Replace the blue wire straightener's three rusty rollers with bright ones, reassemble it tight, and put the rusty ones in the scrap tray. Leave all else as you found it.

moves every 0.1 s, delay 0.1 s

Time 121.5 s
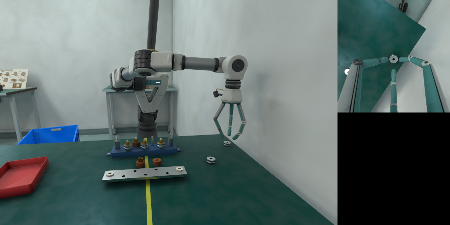C513 R565570434500600500599500513038t500475699i521513699m478513699e475494458

hold
R499508503
R498518504
R498524504
R499522503
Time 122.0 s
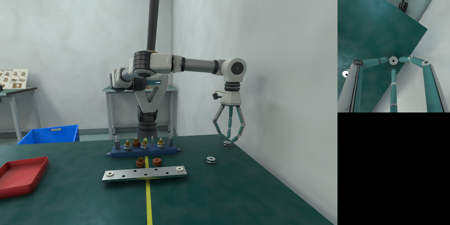C513 R565572435500600500599500513038t500475699i521513699m478513699e475495457

R500513502
hold
hold
Rt500501500i498499500m502499500
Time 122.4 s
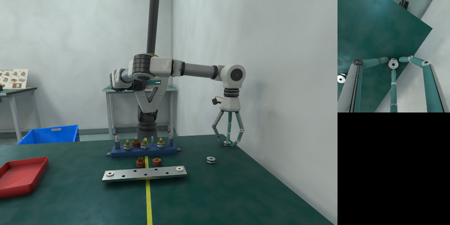C513 R565578435500600500599500513038t500475699i521513699m478513699e475498456

Rt500503500i497498500m504498500
Ri497498500
R500499501t500503500i497498500m504498500
Rt500503500i497498500m504498500
Rt500503500i497498500m504497500
Rt500503501i496498501m499500500
